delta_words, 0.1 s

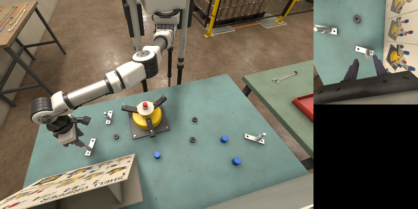R -355 562 238, 1 100 1, 40 1 -92, 42. Base. Camera 679, -4 81 59, 100 5 0

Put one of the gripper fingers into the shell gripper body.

R left 4 down 9 near 4 tipnear 1 B500500500
